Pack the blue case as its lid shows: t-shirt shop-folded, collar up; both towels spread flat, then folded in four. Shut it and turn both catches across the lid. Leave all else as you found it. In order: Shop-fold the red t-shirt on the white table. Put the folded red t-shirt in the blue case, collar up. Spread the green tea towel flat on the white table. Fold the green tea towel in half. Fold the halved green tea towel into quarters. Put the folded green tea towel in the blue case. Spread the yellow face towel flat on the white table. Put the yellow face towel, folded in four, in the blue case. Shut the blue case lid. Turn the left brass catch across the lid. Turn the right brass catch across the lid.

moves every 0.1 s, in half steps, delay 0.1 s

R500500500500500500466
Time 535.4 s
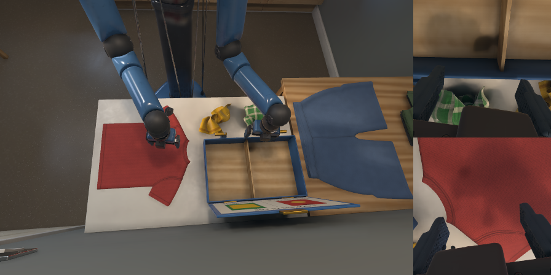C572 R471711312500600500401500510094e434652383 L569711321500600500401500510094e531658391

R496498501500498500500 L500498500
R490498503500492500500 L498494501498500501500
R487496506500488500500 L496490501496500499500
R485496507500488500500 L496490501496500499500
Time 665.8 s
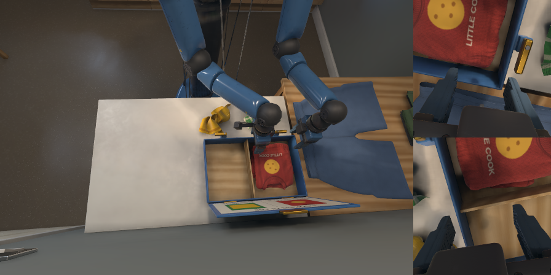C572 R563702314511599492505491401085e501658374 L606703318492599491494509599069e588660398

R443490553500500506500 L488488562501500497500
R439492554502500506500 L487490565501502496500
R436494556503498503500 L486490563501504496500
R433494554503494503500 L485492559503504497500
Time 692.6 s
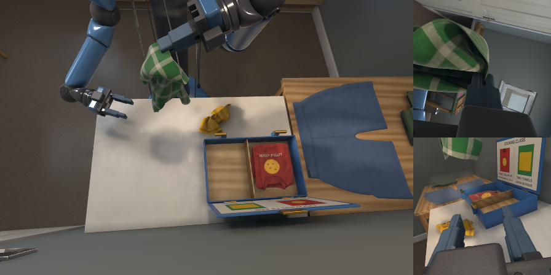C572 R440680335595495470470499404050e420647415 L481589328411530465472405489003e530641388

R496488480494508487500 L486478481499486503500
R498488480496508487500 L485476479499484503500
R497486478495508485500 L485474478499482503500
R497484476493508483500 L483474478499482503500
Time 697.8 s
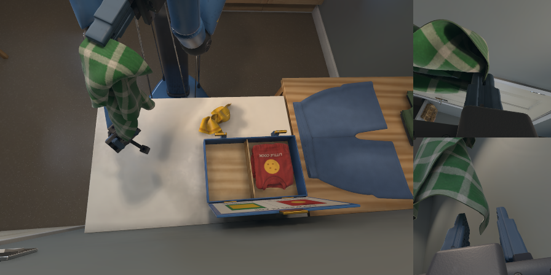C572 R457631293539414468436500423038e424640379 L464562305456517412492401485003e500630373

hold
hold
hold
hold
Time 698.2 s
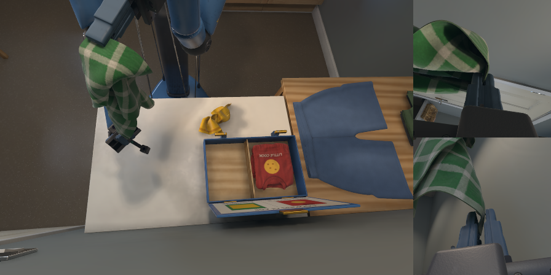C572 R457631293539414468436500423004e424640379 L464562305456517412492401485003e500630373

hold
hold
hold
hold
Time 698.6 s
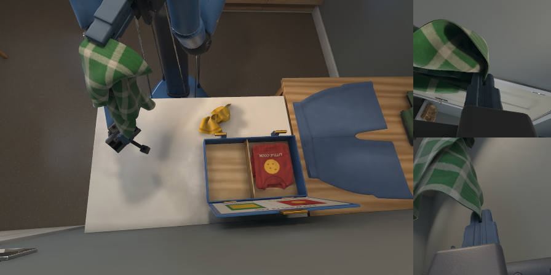C572 R457631293539414468436500423002e424640379 L464562305456517412492401485003e500630373

hold
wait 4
R497498499503498501500 L503502501
R495494497505498503500 L504504501502500499500
R492494496508498504500 L504504501
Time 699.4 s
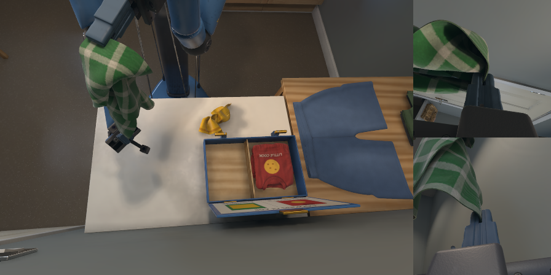C572 R457631292539414467436500423002e424640380 L464563305456517412492401485003e500630374

R493492498510498505500 L504504501
R493492498510498505500 L504506501
R491492497512496505500 L507508502502502499500
R491492497513496507500 L509508501
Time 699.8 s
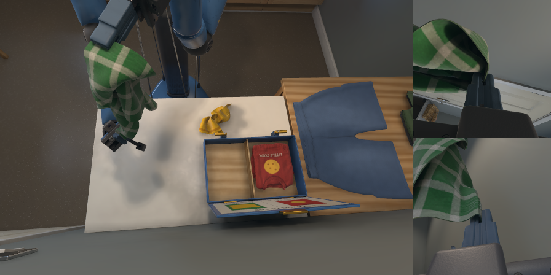C572 R455629292543418462438503422002e422643385 L465564305456518412492402484003e501631374

R490492495513496507500 L508508500
R490492495514496506500 L506510500502500499500
R488490495515496508500 L506510500
R487490498517496507500 L508510500502500499500
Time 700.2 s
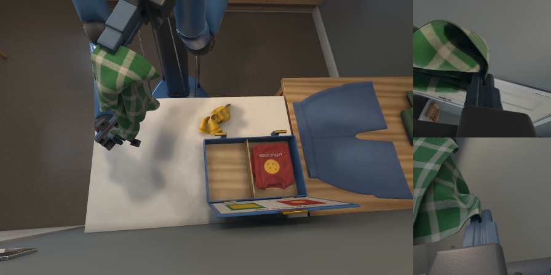C572 R453628290548424456440508421002e421644391 L467566305455520413491402483003e503632375

R487488498517496507500 L509510501
R488488495517496507500 L509512501502500499500
R488488495518496509500 L511512501502502499500
R488488495519496509500 L511512501502502499500
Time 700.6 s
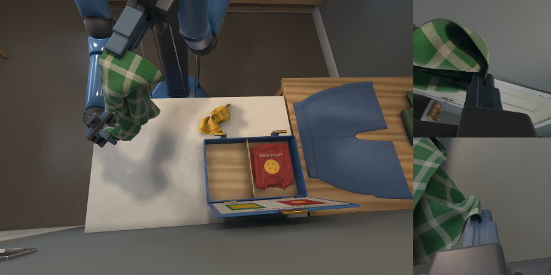C572 R450625290554433448442515420002e419646398 L469568305455521413490402481003e505633376

R488490495519494509500 L510512499502500499500
R489488497520494511500 L509512501504500499500
R487488498522494510500 L509514501
R489488497522494510500 L511514501502502499500
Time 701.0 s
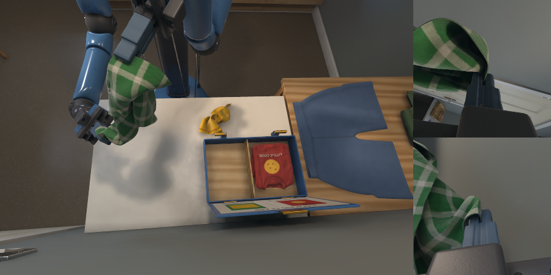C572 R447623289561446441443522421002e418646402 L471571305455523414489403480003e507634377

R489488497522494510500 L511514501502502499500
R491486497523494512500 L511514501504500499500
R491488497523494512500 L511516501503500497500
R491488499524494511500 L509516501
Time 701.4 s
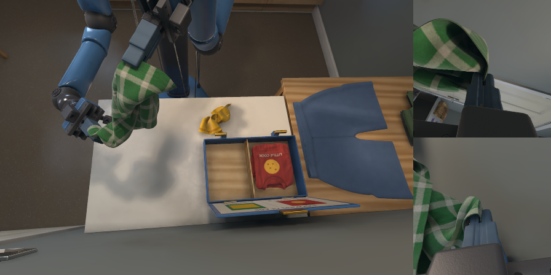C572 R445620288567462436445531423002e418647404 L473575305454525415489403478003e510636379

R494488500524492511500 L509516501502502499500
R496486499519494515500 L509514501504502499500
R497488499513498521500 L509514501
R496488499505500528500 L508516500504500499500
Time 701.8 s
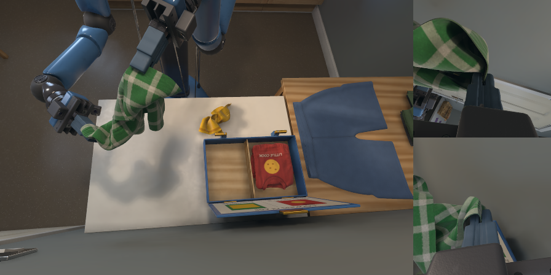C572 R443618288573480435444538426002e417646402 L475578305454527416487404476003e512637381

R496488499496502533500 L508516500
R496486501490504535500 L509516501502500499500
R496486501490504537500 L508516504504502499500
R496486501490502537500 L508516504
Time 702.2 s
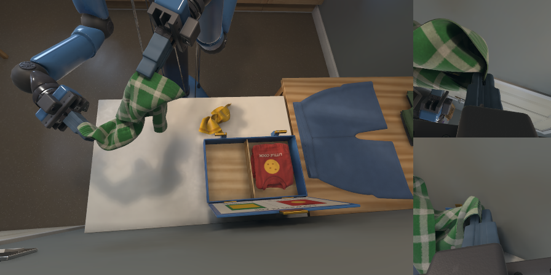C572 R442615287575496433436523427002e416646399 L477582305454529416486404474003e514638383

R496486501490502537500 L509516501501500497500
R496486501490504537500 L509516501503500497500
R496488501490504537500 L507516502
R496488501492504536500 L507514502504502499500
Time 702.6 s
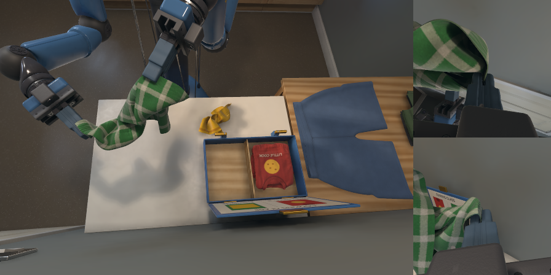C572 R441612288572512431431499428002e415645395 L479586306454532417484405472003e516640385

R494486502492502536500 L507514502
R494486502490502537500 L509516501502500499500
R494486502490504535500 L507516502504500499500
R494488502492504534500 L508514504503502497500
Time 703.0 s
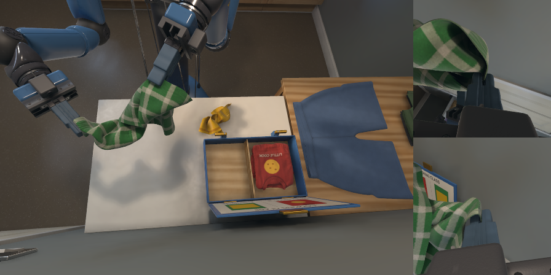C572 R440609288565527429433475430002e415644391 L480589306453534418483406471003e518641388

R494486502492502534500 L506514505
R494486502492502534500 L505514503502500499500
R494488502491504532500 L507514502504500499500
R494488502491504532500 L507514502
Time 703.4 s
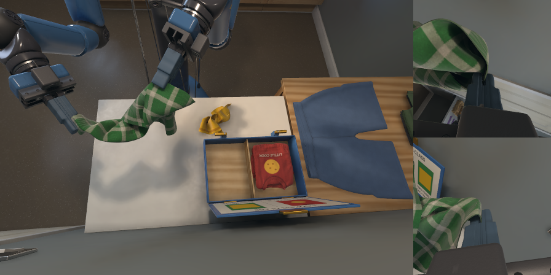C572 R439607288554538425441454434002e415643386 L482592307453536419482407469003e519642390

R497488503493502531500 L505514503504500499500
R495486504493502531500 L505512503
R494488502492502530500 L505512503502502499500
R494488502492502530500 L503512503501502497500
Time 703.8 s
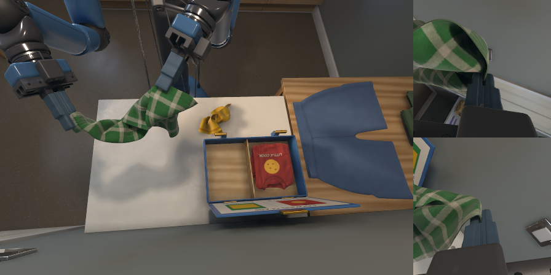C572 R438604289543545422453437438002e417642383 L483595307453538420481408467003e520642392

R497488503492502530500 L503510503503500497500
R495488504492502528500 L503510503
R495490504493502525500 L505510503502500499500
R497490503495502525500 L505510503502502499500
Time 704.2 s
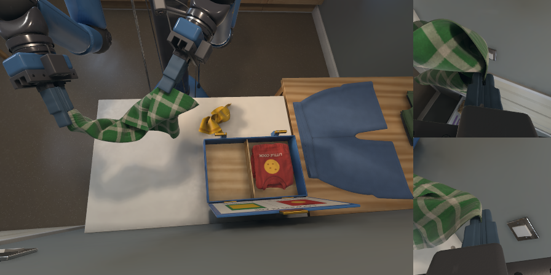C572 R436602289531548418467425443002e419641380 L484598308453540421479408465003e521643393

R497490503493502525500 L503510503
R497490503494502523500 L503510503502500499500
R497490503494502521500 L501508502502500499500
R496490501494502521500 L501508502
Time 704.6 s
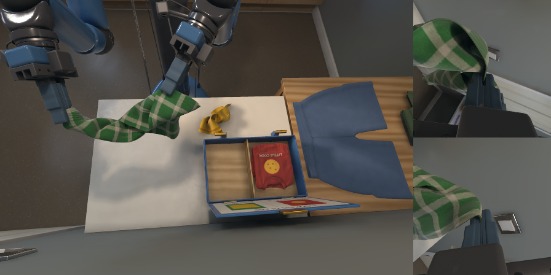C572 R436600290521550416480418447002e421640379 L485600308453541422479409464003e522644395

R496492501495502518500 L501508502502500499500
R497492503495502518500 L503506503
R497492503495502516500 L503506503501502497500
R499492503496502514500 L501506502
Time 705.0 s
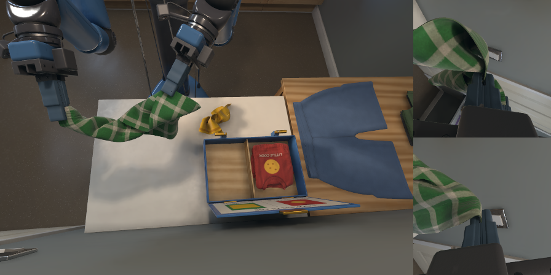C572 R435598290512549414492414450002e423640378 L485602309453543423478409463003e522644396

R499492503498502513500 L501504502502500499500
R499494503498500513500 L501504502
R499496503497500511500 L501504502
R498498501
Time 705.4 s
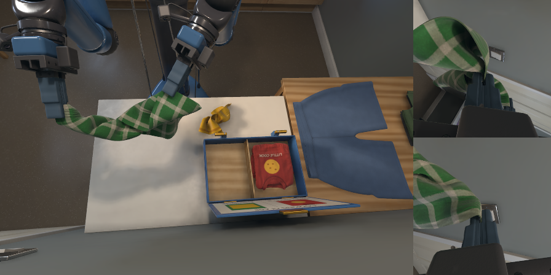C572 R435596291506548412501412452002e425640378 L485603309453544423477410463003e522644397

hold
hold
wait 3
L500500500500500500540
L500500500500500500540
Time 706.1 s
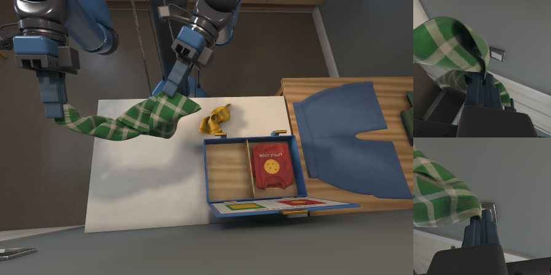C572 R434596291505547412503412453002e425640378 L485604309453544423477410463003e522644397

L500500500500500500540
L500498500500500500540
L500498500500500500529
hold
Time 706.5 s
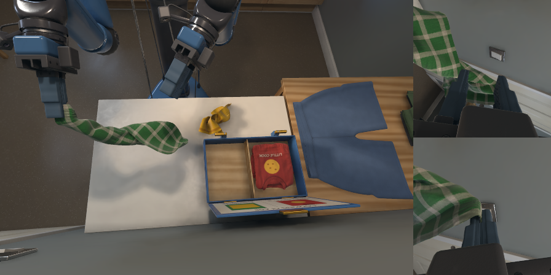C572 R434596291505547412503412453002e425640378 L485604309453544423477410463043e522644397

L501500502
hold
hold
hold
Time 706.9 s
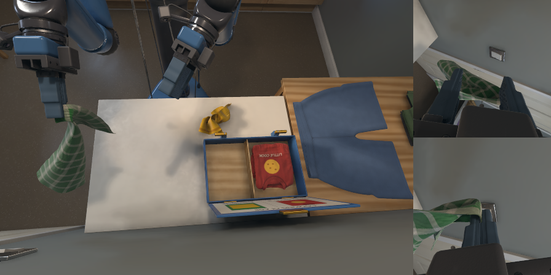C572 R434596291505547412503412453002e425640378 L485604309453544423477410463050e522644397

L500500500
L503506501503500501500
L505512503504500505500
L508516504505498509500
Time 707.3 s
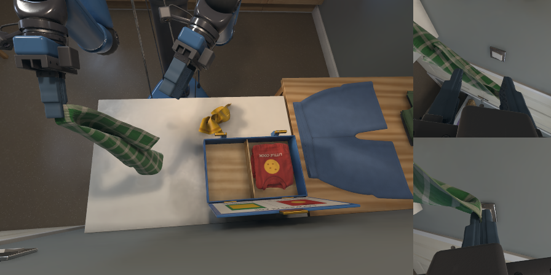C572 R434596291505547412503412453002e425640378 L485605309452544424478410462050e523644398

L508518506505498509500
L508520506507500508500
L510522505507500510500
L510524505508498512500
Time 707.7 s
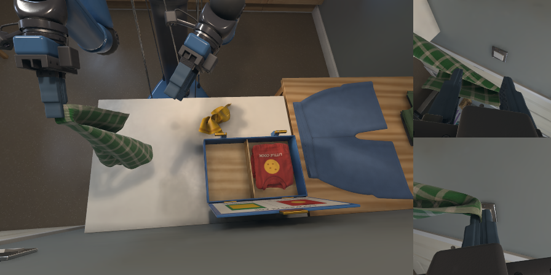C572 R434596291505547412503412453002e425640378 L487609310450544425485411458050e524645402

L510526505508498512500
L513528507509498514500
L513528507509498514500
L511530507509498514500
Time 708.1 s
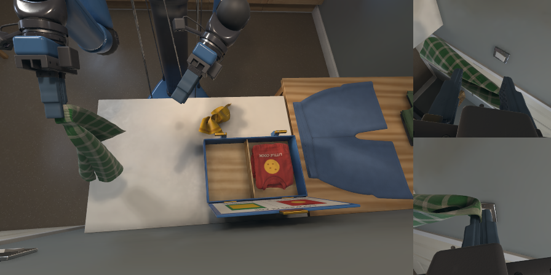C572 R434596291505547412503412453002e425640378 L490615311446543427494413452050e526646408

L511530507509498516500
L509530508512498517500
L508532506512498517500
L505530503509498516500
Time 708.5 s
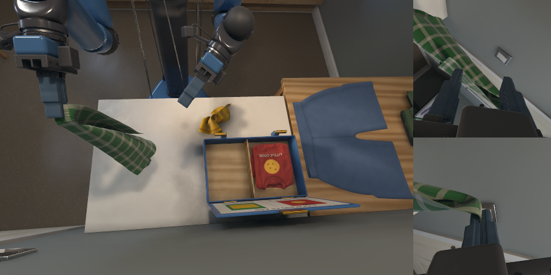C572 R434596291505547412503412453002e425640378 L492622313442542430506417445050e527647415

L503530503506500513500
L501530502494504502500
L500530500482508489500
L500530500476510482500
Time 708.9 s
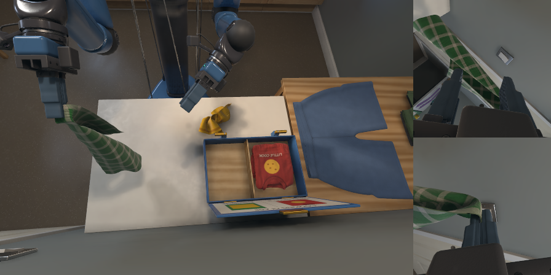C572 R434596291505547412503412453002e425640378 L492628313439539431509417445050e527647421

L500530500473512481500
L500530500471512482500
L500530500471512482500
L498530501473512479500
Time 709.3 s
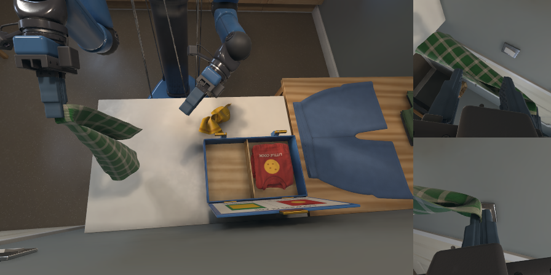C572 R434596291505547412503412453002e425640378 L492635313438533429492407464050e527647428

L497530499473512479500
L498532501471512480500
L498532501471512480500
L498530501471512480500
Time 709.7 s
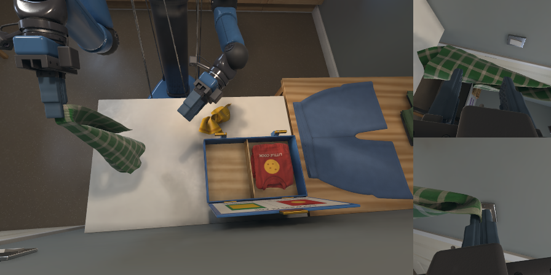C572 R434596291505547412503412453002e425640378 L492642313436527428475404486050e527646432

L496528501471512480500
L496528501471512480500
L496528499471512480500
L496528499471514480500
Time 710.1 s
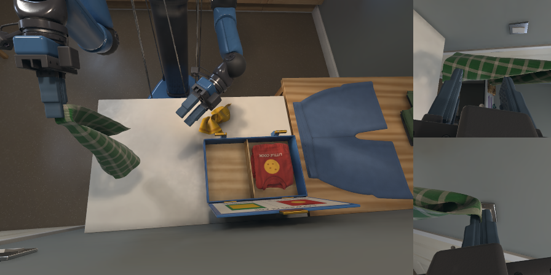C572 R434596291505547412503412453002e425640378 L491649313433521429461409510050e526646434

L496528499471512480500
L494526500471512480500
L492526502473512479500
L492524502473512481500
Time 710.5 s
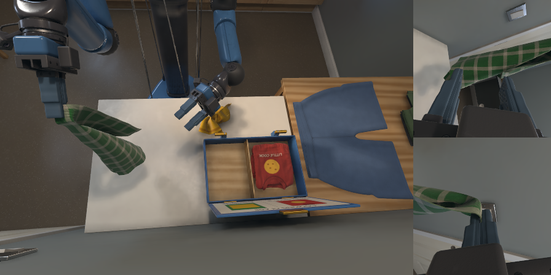C572 R434596291505547412503412453002e425640378 L490655313429516431450420534050e526646433

L492524500473512481500
L492522500473512481500
L492520500473510481500
L491520499476510482500
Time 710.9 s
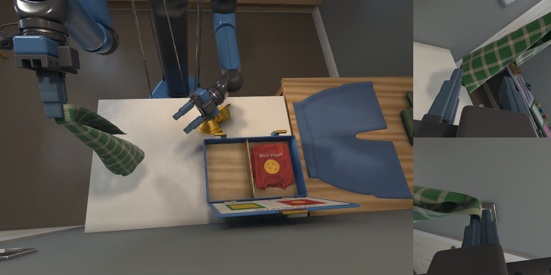C572 R434596291505547412503412453002e425640378 L488660313425512435444437553050e526646431

L492520500476510482500
L492518500476510484500
L490516501478510484500
L489514499478510484500
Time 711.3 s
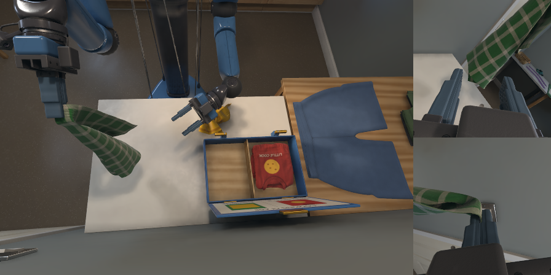C572 R434596291505547412503412453002e425640378 L486664313422510439441455568050e526647428

L489514499479510486500
L490514501481508487500
L492512500481508487500
L492510500484508488500
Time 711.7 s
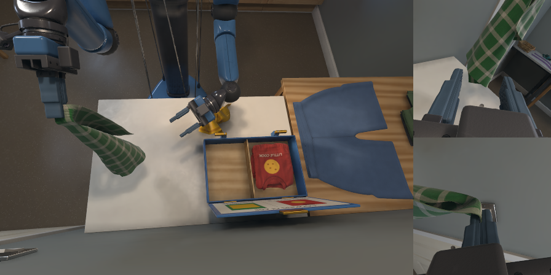C572 R434596291505547412503412453002e425640378 L484667313419510443442473577050e527647425

L490510501484506488500
L489508499484506490500
L491506499486506490500
L494506500489506491500
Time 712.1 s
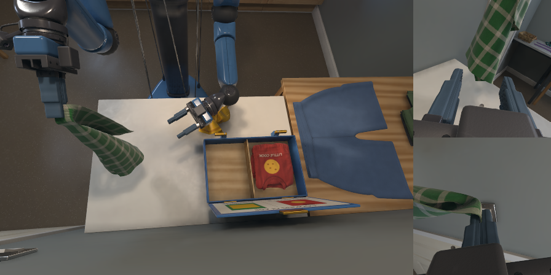C572 R434596291505547412503412453002e425640378 L482670313417510446445488583050e527647423

L494506500489504493500
L494506500489504493500
L494506500492504494500
L496502501494502495500
